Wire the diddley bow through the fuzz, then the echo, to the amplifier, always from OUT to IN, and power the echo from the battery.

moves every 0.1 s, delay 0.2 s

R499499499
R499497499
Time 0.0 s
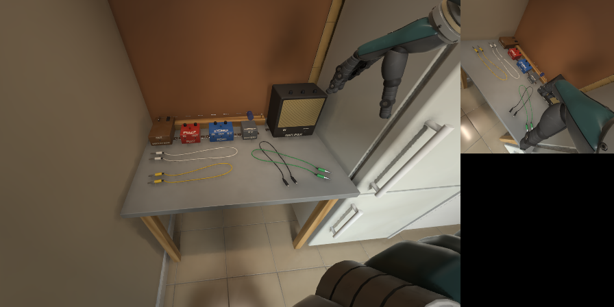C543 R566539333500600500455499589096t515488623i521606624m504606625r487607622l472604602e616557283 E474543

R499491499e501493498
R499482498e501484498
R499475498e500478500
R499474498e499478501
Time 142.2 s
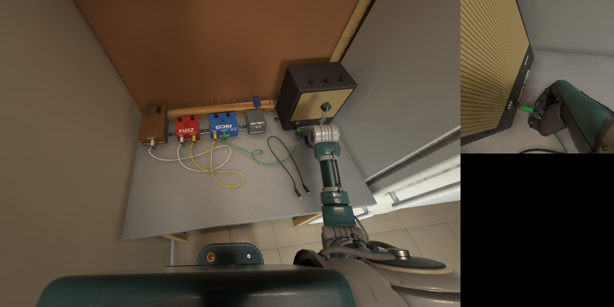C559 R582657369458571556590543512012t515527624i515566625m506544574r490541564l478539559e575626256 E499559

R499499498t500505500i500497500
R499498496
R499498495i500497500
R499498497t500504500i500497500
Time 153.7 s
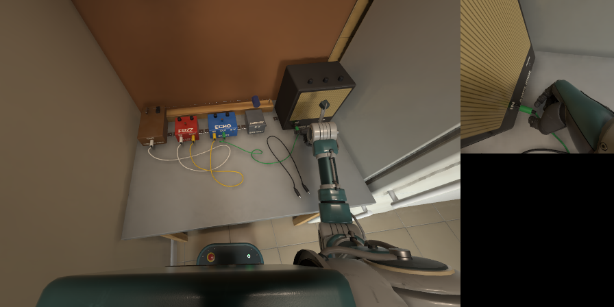C559 R581656371458571556590543512010t515529625i515565626m507543574r490540566l478539559e573626258 E499559

Rt500505500i501494500
R499499500t500506500i501494500
Rt500502499i501495499
Rt501513496i502486496m500500499r500500499l501500499
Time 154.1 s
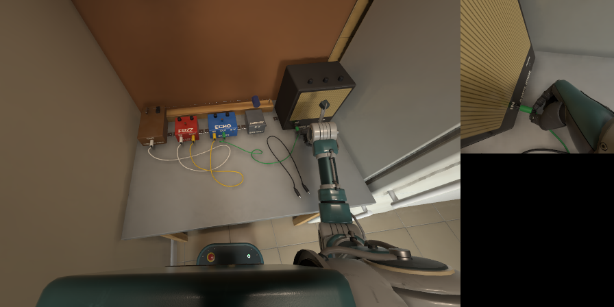C559 R581656371458571556590543512000t515536625i516557626m507543574r490540566l478539559e573626258 E499559

Rt502524491i504476490m500500497r500500497l501500497
R498499501t504533485i506467483
R497498503t504534484i507467482m500500497r500500497l501500497
R496498505m500500497r500500497
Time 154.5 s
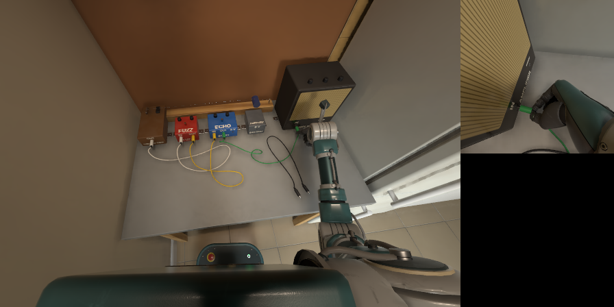C559 R581656371458572556590543512000t515538625i516554626m507543573r490540564l479539558e573626258 E499559

R496498506m500500497l501501498
R496498507m500500497r500500497l500500498
R496498508501499499500
R495497509m500500497r500501497l500500498
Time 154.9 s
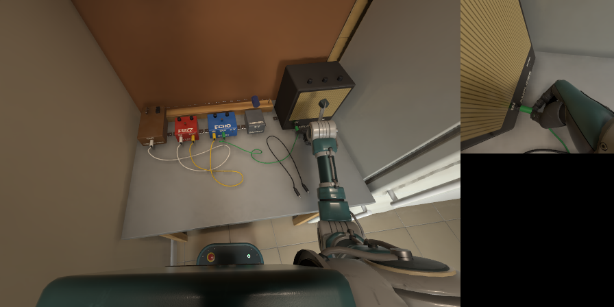C559 R581656372459572556590543511000t514539625i516554626m507543569r490540561l479540555e573626260 E499559

R495498511
R494499512m500500497r500501498l500501498
R495499510
R495497508
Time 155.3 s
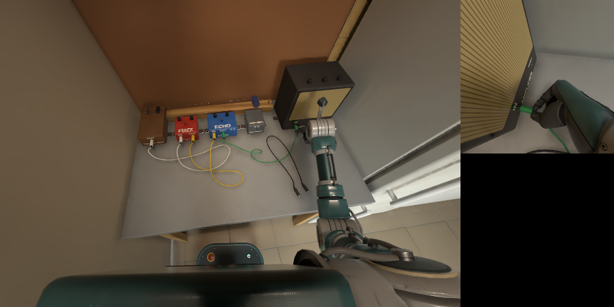C559 R580656374459572556590542512000t514539625i516554626m507543566r490541558l479540553e572626262 E499559

R495498509m500501499r500501499l500501499
R494498510
R494498510
R495498510t506532485m500501499r500501500
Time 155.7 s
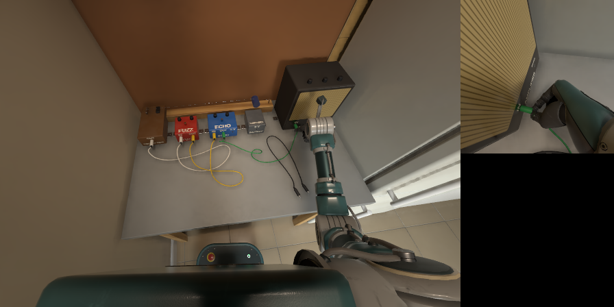C559 R580656376459573555590542511000t514539625i516554626m507544564r490541557l478541551e572625264 E499559

R496498508t504523490i504477489m500500502r500500501l500499501
R496499506t502504497i501495497m500500504r500499506l501499503
R497500503t502491499i499509499m500499510l501498507e504499498
R499500501t502489500i499510499l501499505
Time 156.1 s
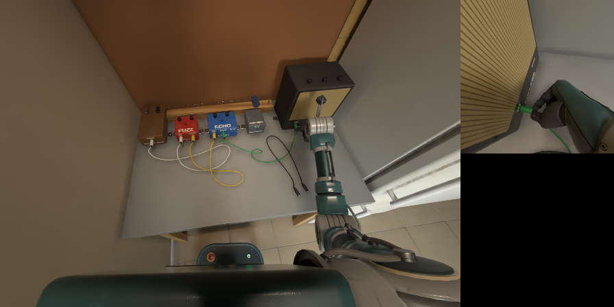C559 R580656376459573555590542511000t513539625i516555626m507544564r490542557l478541551e572625265 E499559

R499499500t501489501i499510500r500498504
Rt500495501i499507500m499500502l500500502
Rt500499500i500501500r500499503
Rt500501500m500500501l500500502
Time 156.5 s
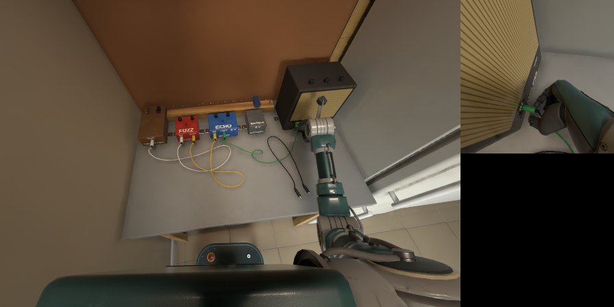C559 R580656375459572556590542512011t515528624i515565625m507544573r490540564l479539557e573625262 E499559

Ri500498500r500501501
hold
R500500498
hold
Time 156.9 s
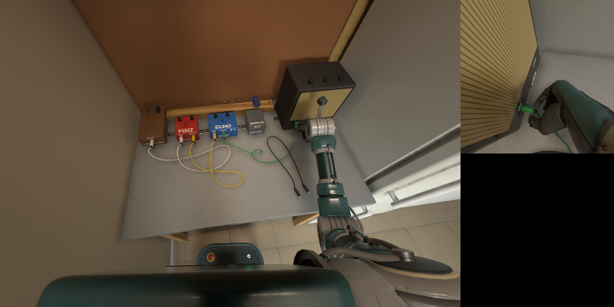C559 R580656375459572556590542513011t515529624i515566625m506544574r490540566l479539559e573625262 E499559

hold
hold
R500491495
R500483490
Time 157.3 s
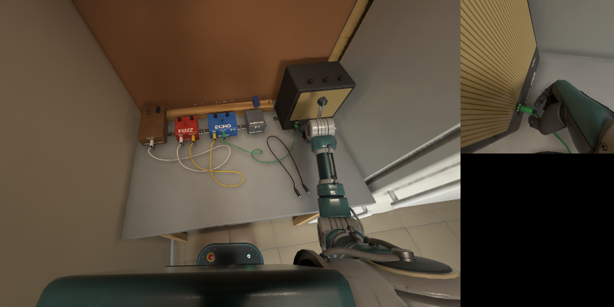C559 R580656375459572556590542513011t515529625i515565625m507544574r490540566l479539559e573625262 E499559

R501477486
R501477486
R501481490
R500488493
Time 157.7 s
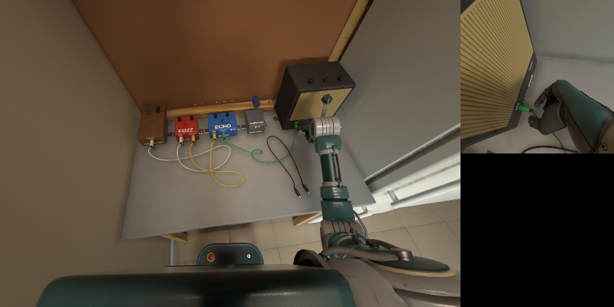C559 R581649371459572556590542512011t515529625i515565625m507544574r490540566l479539559e575625260 E499559

R499493496
hold
hold
hold
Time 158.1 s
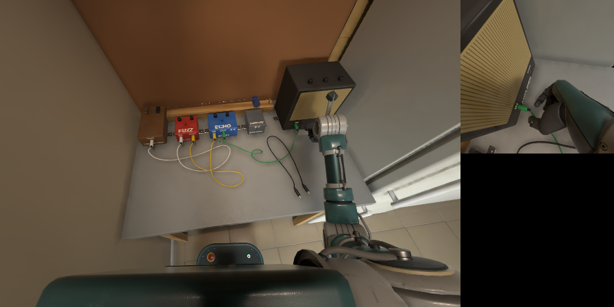C559 R581645368459572556590542512011t515529625i515565625m507544574r490540566l479539559e576625258 E499559

hold
hold
R498499500
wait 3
Rt500499500i500502500
Rt499490502i499511502
Rt499476502i499526502
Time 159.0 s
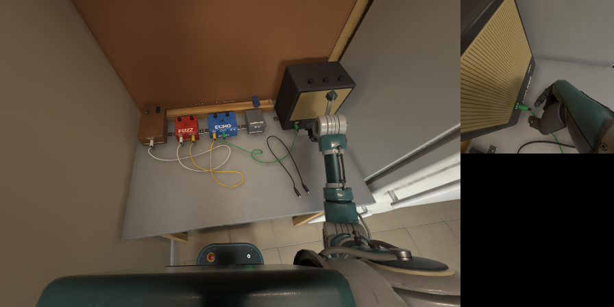C559 R581645369459572556590542513011t515529625i515565625m507544574r490540566l479539559e576625258 E499559

Rt500466499i500533499
Rt501470497i501527496
hold
hold
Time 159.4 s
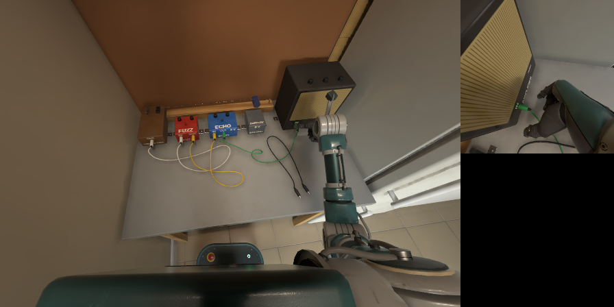C559 R581645369459572556590542513055t515500626i514596626m506544574r490540566l479539559e576625258 E499559

hold
hold
Rt500499500
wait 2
R499500497500495500500t500502501i500498501
R499500494500490499500t500508501i500492501
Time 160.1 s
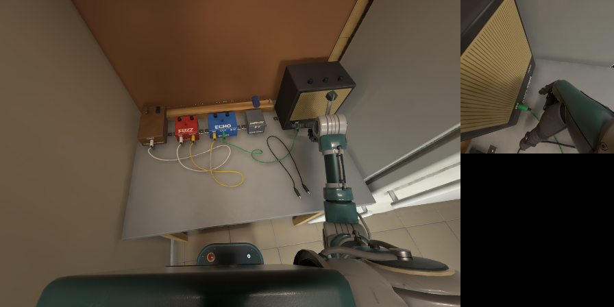C559 R581645369459572556590542513072t515487623i515604624m506544574r490540566l479539559e576625258 E499559

R499500490499484499500t500513501i500488501
R498500488499480498500t500512500i500488496e524491487
R497501487500477498500t500510498i500489491
R497501486500476498500t500510492i500488484
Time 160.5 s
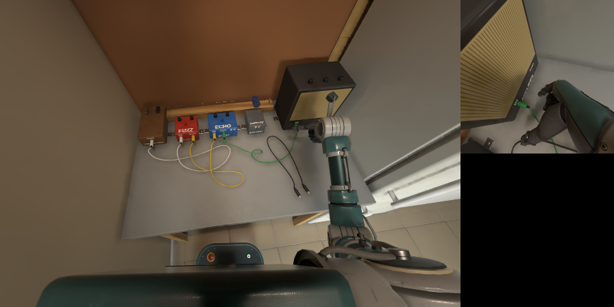C559 R581645366453573550588541524059t515496624i515595626m506544574r490540566l479539559e580624256 E499559

R497501486500476498500t500512483i501489486
R497501487500477498500t500509485i501490492
R497501487500477498500t500509490i501490497
R497501487500477498500t501510497i501489500
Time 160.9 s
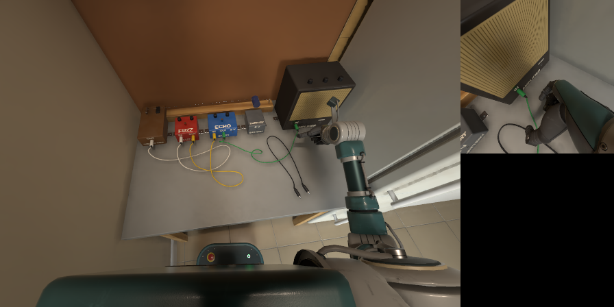C559 R579646361441574532577539551035t516511616i516578610m506544574r490540566l479539559e589620251 E499559

R497501487501477498500t502511499i501495500
R496501487501476498500t501510500i500496500
R496501487501476498500t500499499i501497498m500500499
R496501487501477498500t499494500i500498500m499500500
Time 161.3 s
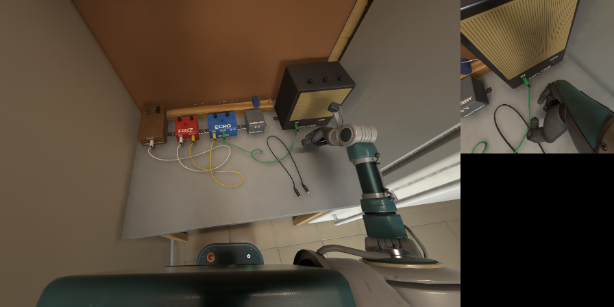C559 R578646355436576512557536574017t517524607i517566608m506544574r490540566l479539559e596615248 E499559

R496501487501477498500t500499500
R495501487501477498500m500500501
R495501487502477499500t501504500
R495501486502477499500t500504500
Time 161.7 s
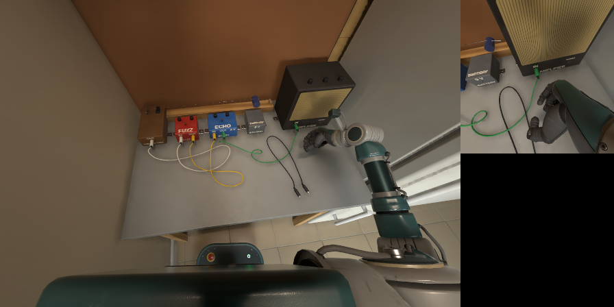C559 R577647349438578491530534589016t517523606i518564608m506544574r490540566l479539559e601611249 E499559

R496501486502476499500t500506498i501494497m500500499r500500499l500500499
R495501487502476498500t500501500i500499500m499500500r499500500l500500501
R495501487502477499500t500502499i500497499m500500499l501500500
R494501486502477499500t500499501i499503501m500500501r500500501l500500501
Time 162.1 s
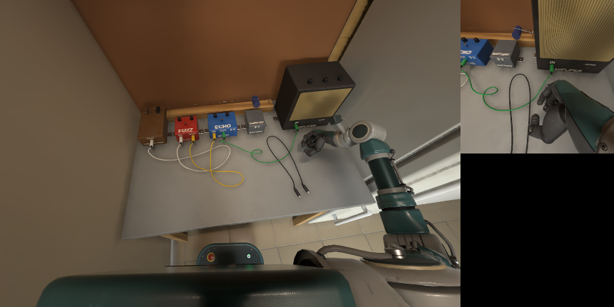C559 R575648343446580474499531595009t517529606i518563607m506544574r490540566l479539559e603608250 E499559

R494501486502477499500
R495501486502477499500
R495500486502477500500
R494501485502476500500
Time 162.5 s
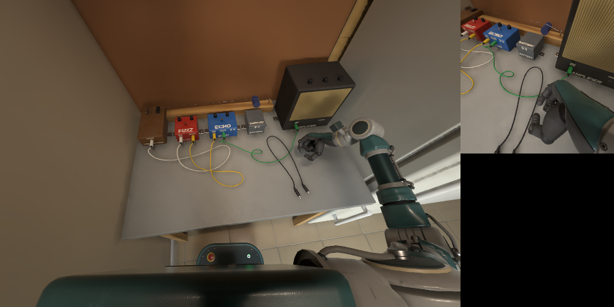C559 R574649337459582460468529590009t517530606i518563607m506543574r490540566l478539560e604607253 E499559

R494501486503476500500
R494501486502477500500
R494501486502477500500
R494501485502477501500
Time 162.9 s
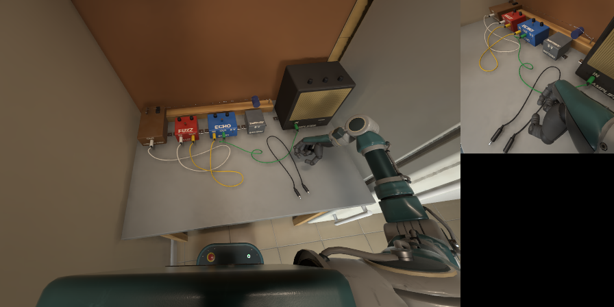C559 R572650331474583451439526575009t517530606i518564607m506543575r490540566l478539560e604605257 E499559

R494501485502477501500
R494501485502477501500
R494501485502477501500
R494501484502477501500
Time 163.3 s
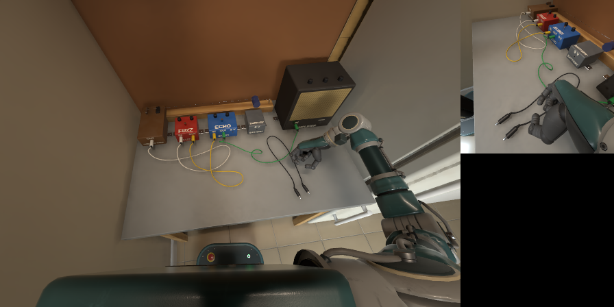C559 R571650325491585448418523552009t517530606i518564607m506543575r490540566l478539560e604605259 E499559

R494501484502477502500
R494501484501477502500e502496505
R495501484501477502500e505491506
R495501485501477502500e507488507
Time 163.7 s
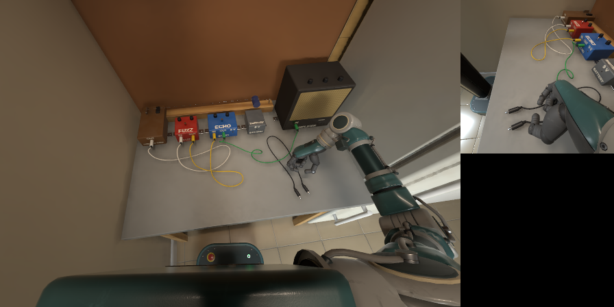C559 R570651319507586450405520523009t517530606i518564607m506543575r490540566l478539560e603604261 E499559

R495503485501477502500e506489507
R495506487501478502500e504491508
R497509492501480502500e501493510
R498512496501483502500e497498510
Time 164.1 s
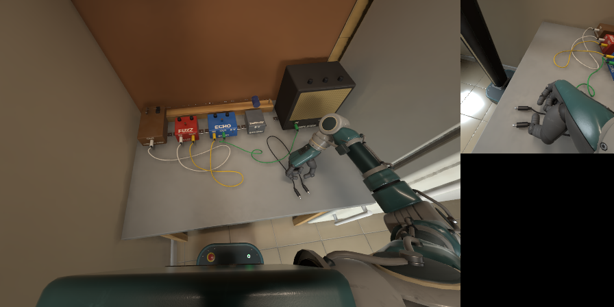C559 R568652313520588456402518490009t517530606i518564607m506543575r490540566l478539560e606600264 E499559

R499511499500488501500
R499507499500492500500
R499503499
hold
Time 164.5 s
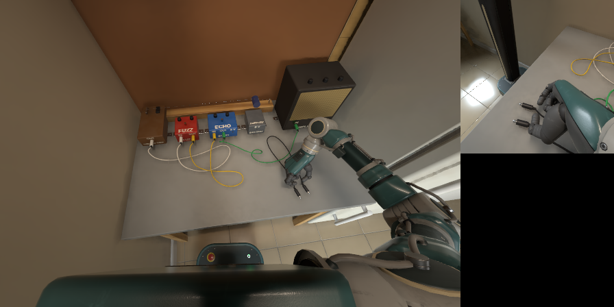C559 R568657312528588463407515467009t517530606i518564607m506543575r490540566l478539560e605599267 E499559

hold
hold
R498505491501499500500
R498511483
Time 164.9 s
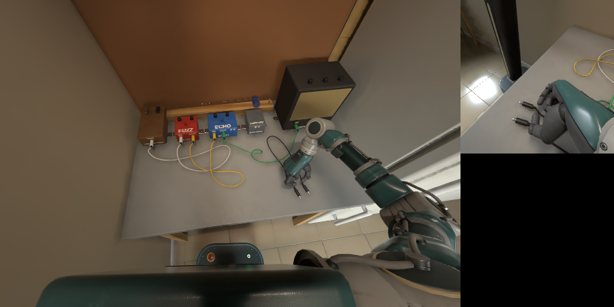C559 R568658312529588464408516463009t517530606i518564607m506543575r490540566l478539560e604600268 E499559

R498515482
R498514489
R498513495
R499511498
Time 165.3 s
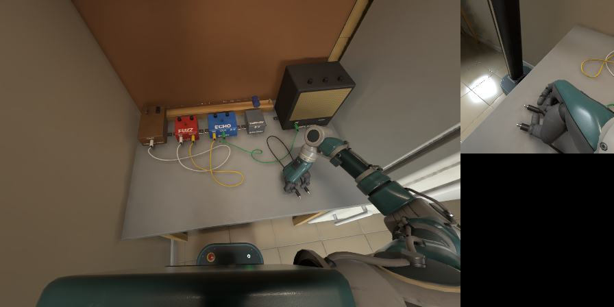C559 R568663307530589465409516463009t517530606i518564607m506543575r490540566l478539560e606600264 E499559

R499506499
hold
Rt500503500i500498501
Rt500505500i500496501
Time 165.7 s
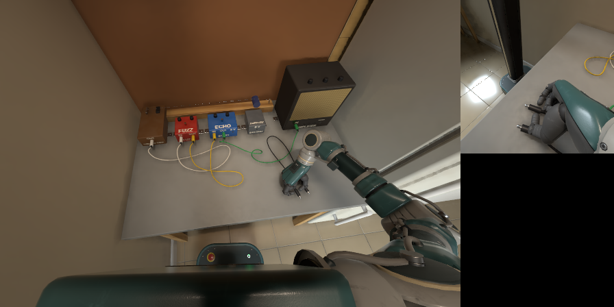C559 R567666306530589465409516463009t517529606i518564607m506543575r490540566l478539560e605602264 E499559

R500501499500500500500
Rt500503500i501495501
Rt500502500i501495500
Rt500502500i501495500
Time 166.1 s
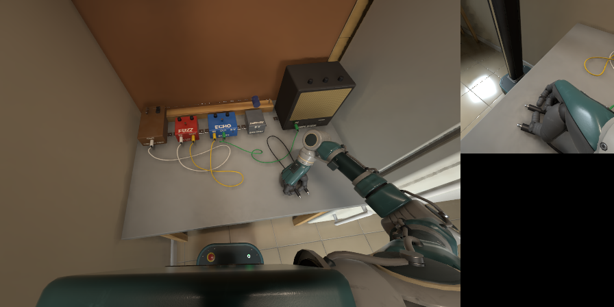C559 R567666306529589465409516463004t518533607i518560608m506543575r490540566l478539560e605602264 E499559

Rt500498499i500499499
Rt500502498i500497498m500500498r500500499l501500499
Rt500506496i501494496m500500497r500500497l501500497
R500500499t500508496i501493496m500500497
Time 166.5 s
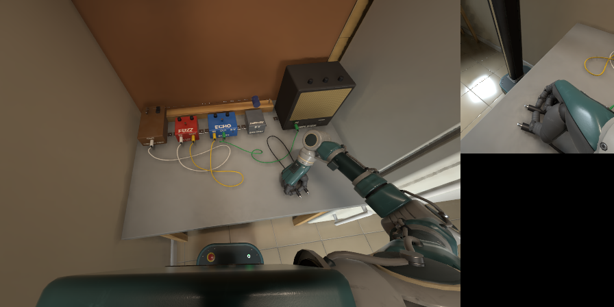C559 R567666306530589465409516463002t518533606i519557608m506543575r490540566l478539560e605602264 E499559

Rm500500497r500500497l501500497
Rt501509496i502491496m500500497r500500497l501500498
Rm500500497r500500497l500500498
Rm500500497r500500497l500500498
